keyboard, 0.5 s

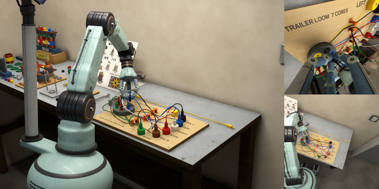R -92 702 1675, 6 80 -59, 3 -60 -80, 4, tips 0 -5 145, 11 5 146, -12 5 146. Base. Camera 782, -2 38 92, 100 5 0

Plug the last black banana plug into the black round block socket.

> d1 f12 i1 l1 x4 thumb 0 -1 0 index -1 0 0 middle 0 1 0
